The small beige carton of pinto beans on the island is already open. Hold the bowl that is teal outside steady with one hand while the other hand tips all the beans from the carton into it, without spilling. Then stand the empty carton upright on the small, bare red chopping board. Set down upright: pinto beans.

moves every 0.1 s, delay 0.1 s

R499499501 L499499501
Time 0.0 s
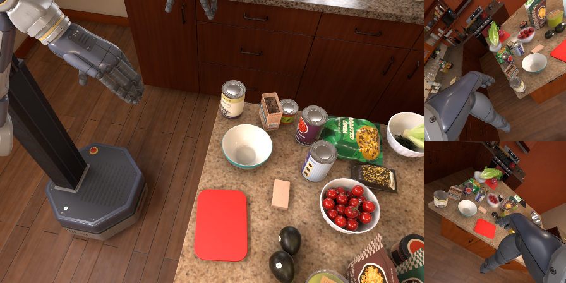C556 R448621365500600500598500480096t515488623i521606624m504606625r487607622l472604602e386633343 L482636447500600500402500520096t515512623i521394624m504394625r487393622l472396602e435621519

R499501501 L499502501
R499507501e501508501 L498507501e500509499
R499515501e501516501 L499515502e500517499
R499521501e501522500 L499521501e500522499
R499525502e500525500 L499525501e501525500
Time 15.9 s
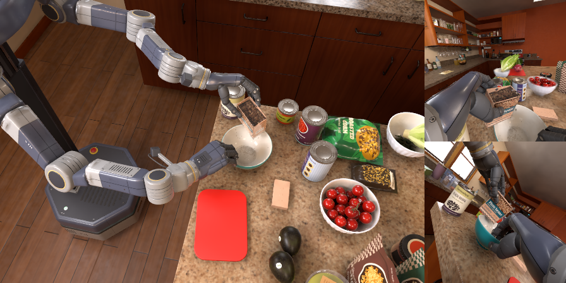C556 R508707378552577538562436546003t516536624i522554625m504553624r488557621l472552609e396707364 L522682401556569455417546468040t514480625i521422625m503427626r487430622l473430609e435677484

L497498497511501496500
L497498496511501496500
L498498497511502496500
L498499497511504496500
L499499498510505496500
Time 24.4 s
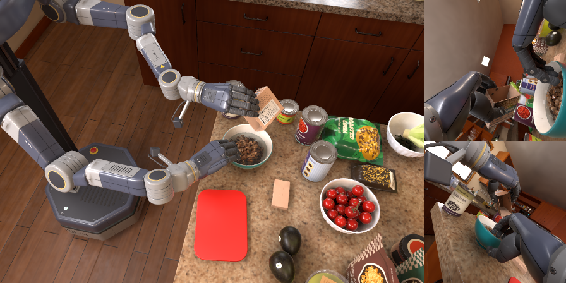C556 R507707378551576539562436545030t516524624i521570626m504569625r488570622l473573609e396707363 L523680398590543502466567566041t516481625i520422626m503427626r488431621l473431609e436675487

R494483497 L492489491486500512500
R489476493 L490490488486500513500
R485471489 L489491486487501513500
R481469482 L487492483487501512500e495493484
R477468477 L486493482487500512500
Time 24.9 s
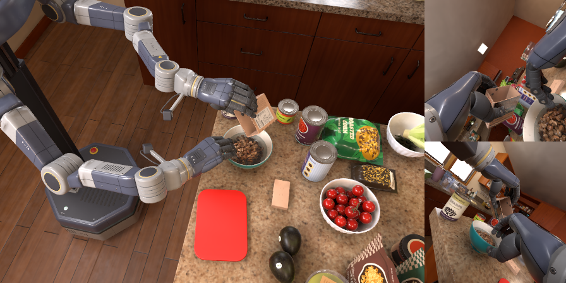C556 R502696373552577539561436546030t516524624i521569626m504569625r488570622l473572609e394703358 L519675390577562488449572548041t516481625i520422626m503427626r488431621l473431609e434672481

R474471472 L486495481487500512500
R473475469 L485496480487500512500t501470492i500516497m501511497r500502500
R473479468e489485483 L485497479487500512500
R473481467 L485498479486500512500
R473484467 L484499480486501512500
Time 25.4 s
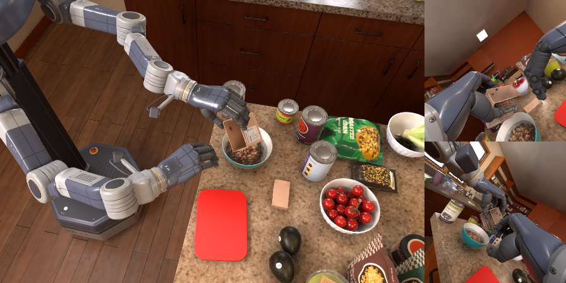C556 R489682355552576538561436545030t516524624i521569626m504569625r488570622l473572609e387697349 L511674377561573470433568530041t516481625i521423626m504427626r487430622l473431609e430671470

R476486469 L484501480487501512500
R482489477 L486502480487500512500
R488493486 L486503481487500512500
R494496495 L486505483487500512500
R498498500 L488506484487500512500
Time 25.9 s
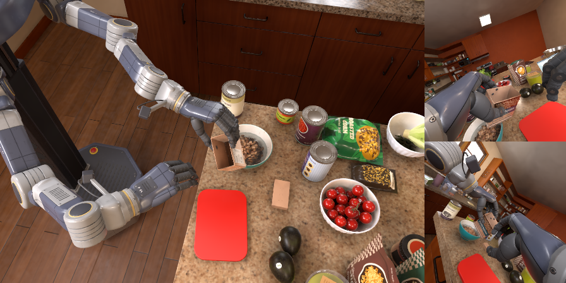C556 R479676341552576539561435545030t516524624i521569626m504569625r488570622l473572609e384692345 L503675364543575450418556514041t515481625i521423626m504427626r487430622l473431609e424670462

L489508486486501512500
L489509487486501512500
L490512489487500512500
L491514491487500512500
L493517494488500512500
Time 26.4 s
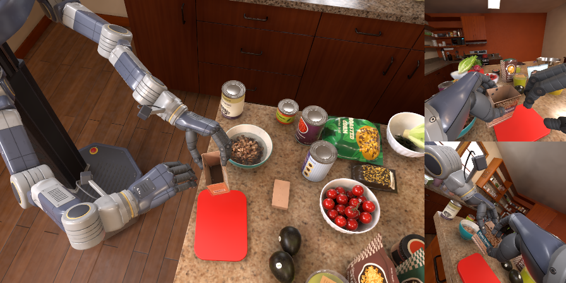C556 R479676341552577539562436545030t516524624i521569626m504569625r488570622l473572609e384692345 L497681354526568431407538502041t515481625i521423626m504427626r487430622l473431609e420673457

L494518496489501511500
L496518498493501506500
L497515501
L497509502
hold
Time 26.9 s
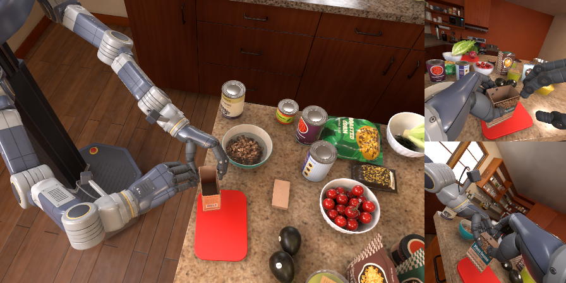C556 R479676341552577539562436545030t516524624i521569626m504569625r488570622l473572609e384692345 L495690351517561423403526499041t515481625i521423626m504427626r487430622l473431609e420678458

hold
hold
hold
hold
L497498503
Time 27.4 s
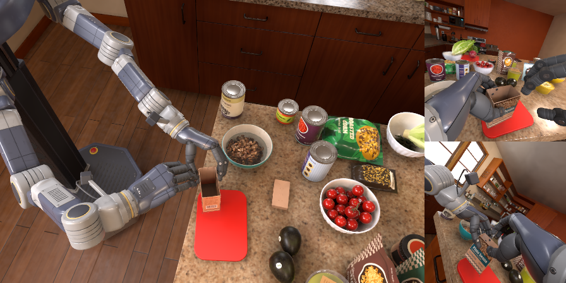C556 R479676341552577539562436545030t516524624i521569626m504569625r488570622l473572609e384692345 L495691351517561423403526499041t515481625i521423626m504427626r487430622l473431609e420678458

hold
hold
hold
L499504502498500500500
L500509502497500500500
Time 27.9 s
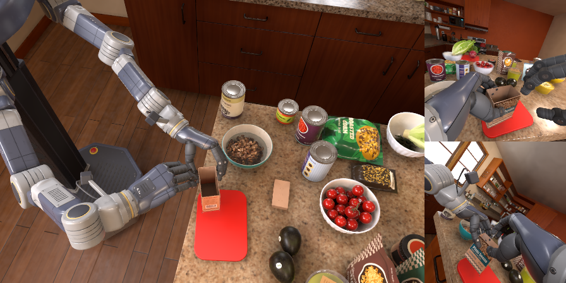C556 R479676341552577539562436545030t516524624i521569626m504569625r488570622l473572609e384692345 L495690351517560422404526499041t515481625i521423626m504427626r487430622l473431609e420679458

L501513503496501500500t503470491i500515497
L500514502495501499500
L499513502
L498511502
L498508502
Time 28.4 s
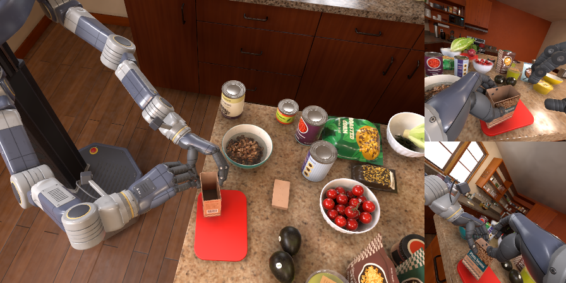C556 R479676341551577539562436545030t516524624i521569626m504569625r488570622l473572609e384692345 L496698351517556419404527498041t516480625i521422626m504427626r487430622l473431609e420683459

L498506503
L498503503
Lt501478495i500512498m500508498
L498500503t500492499i500504500m500503500r500501500
Lt500501500i500499500m500499500r500499500l500499500
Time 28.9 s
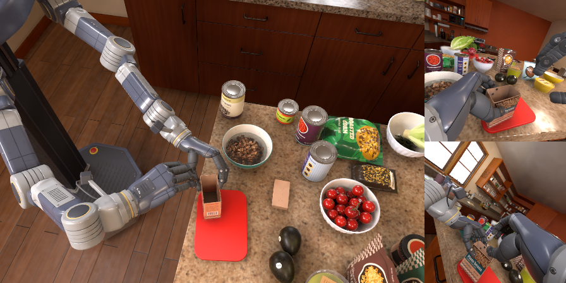C556 R479676341552576539562436545030t516524624i521569626m504569625r488570622l473572609e384692345 L496700351517556419404527498041t517481625i521422626m504427626r487431622l473431609e420684459

Lt500502500i500498500m500498500r500498500l500497500
Lt500503500i500497500m500497500r500496500l500496500
Lt499503500i500496500m500496500r500495500l500495500
Lt499512499i500489500m500489499r500487500l500483500
L498498502t499515499i500486500m500485499r500485500l500482499
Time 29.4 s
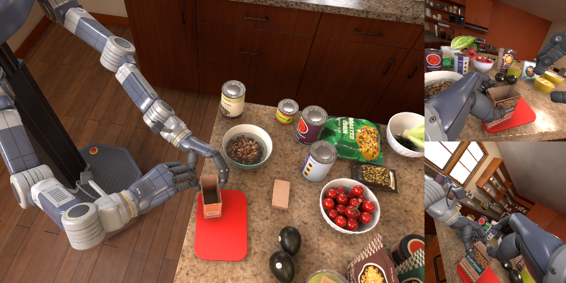C556 R479676341552577539562436545030t516524624i521569626m504569625r488570622l473572609e384692345 L496701351517556419404527498050t517485625i521417626m504422626r487425622l473426609e420684459

Lt499511499i500492499r500486500
Lt499505500i500499500r500491500
Lm500499500l500498500
Li500502500
Ll500499500
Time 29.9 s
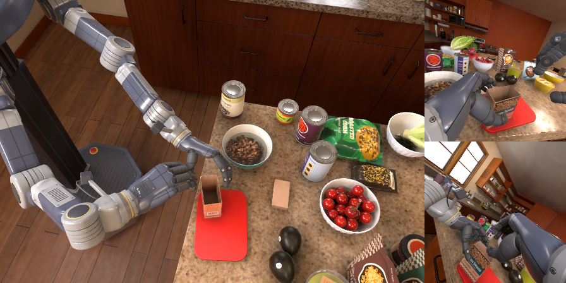C556 R479676341552576539562436545030t516524624i521569626m504569625r488570622l473572609e384692345 L496701351517556419404527498075t515498624i521408626m504409625r487408622l472409608e420684459

Ll500498499
hold
R498499501
R493498499 L498497505
R488497496 L497494507
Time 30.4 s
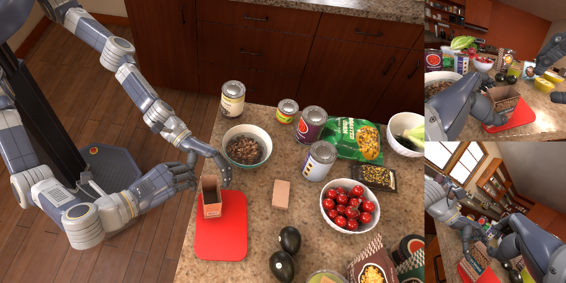C556 R479676341551577539562436546030t516524624i521569626m504569625r488570622l473572609e384693345 L496700351517556419404527498074t515498624i521409625m504409625r487408622l473410609e420684459

R480496492 L497488511l499497499e511500514
R473495489 L496481516
R470495487 L495474523
R472495488 L493469528
R479496492 L491467531
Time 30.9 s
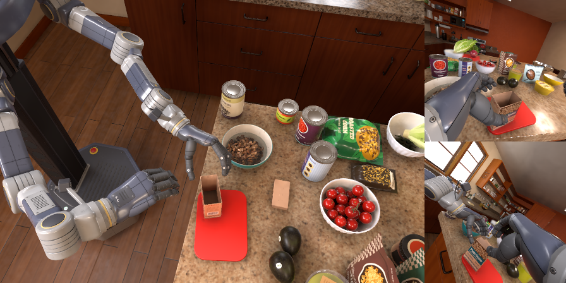C556 R466675334552576538562436545030t516524624i521569626m504569625r488570622l473572609e377695341 L495691359518556419404527498074t515498624i521409625m504409625r487408622l473408608e429686472

R487497496e492497495 L488468533
R494499499 L485472533500501500500
L484476531
L487482523
L491489514
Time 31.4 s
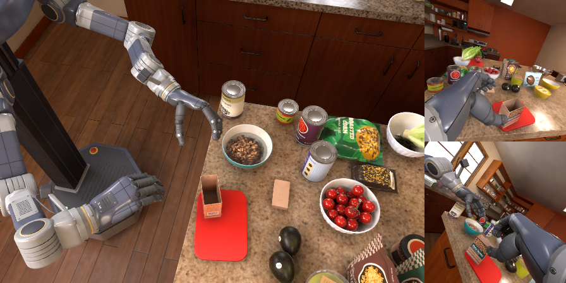C556 R462674332552576539561436545030t516524624i521569626m504569625r488570622l473572609e374694340 L488676375518555419404527498074t515498624i521409625m504409625r487408622l472408608e434688487

L495495507
hold
hold
hold
hold
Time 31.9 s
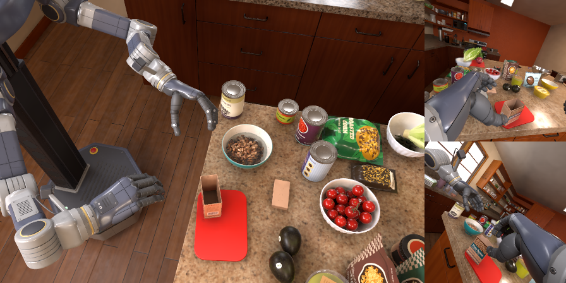C556 R462674332552576539562436545030t516524624i521569626m504569625r488570622l473572609e374694340 L486674378517556419404527498074t515498624i521409625m504409625r487408622l472408608e435688488

hold
L499499501
L500499500
hold
hold
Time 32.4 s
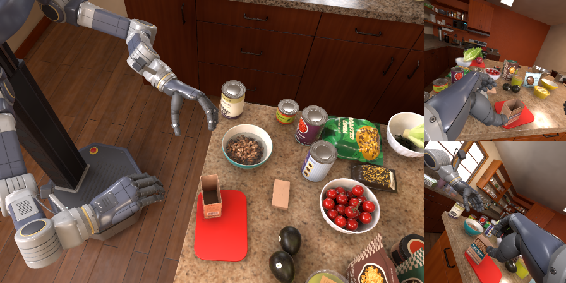C556 R462674332552577539562436545030t516524624i521569626m504569625r488570622l473572609e374694340 L486674377517556419404527498074t515498624i521409625m504409625r487408622l472408608e435688488

hold
hold
hold
hold
hold
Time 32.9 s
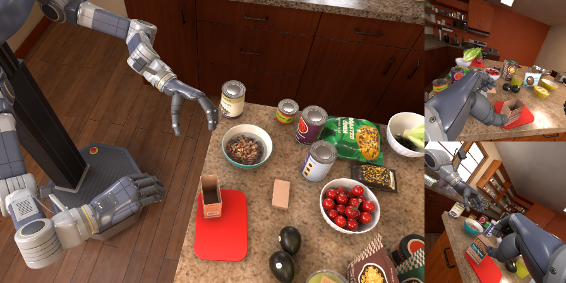C556 R462674332552577539562436545030t516524624i521569626m504569625r488570622l473572609e374694340 L486674377517556419404527498074t515498624i521409625m504409625r487408622l472408608e435688488

hold
hold
hold
hold
hold
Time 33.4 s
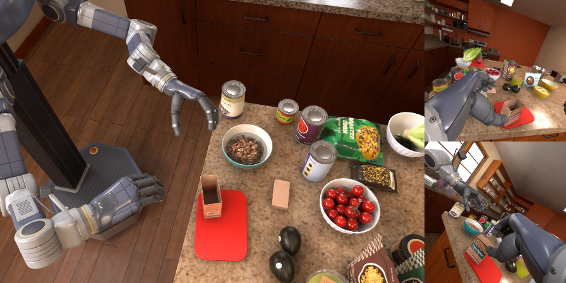C556 R462674332552576539562436545030t516524624i521569626m504569625r488570622l473572609e374694340 L486674377517556419404527498074t515498624i521409625m504409625r487408622l472408608e435688488

hold
hold
hold
hold
hold
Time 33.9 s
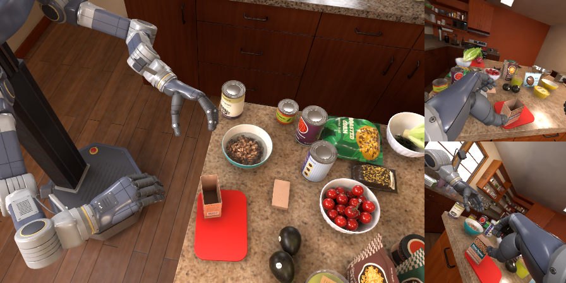C556 R462674332552577539562436545030t516524624i521569626m504569625r488570622l473572609e374694340 L486674377517556419404527498074t515498624i521409625m504409625r487408622l472408608e435688488

done
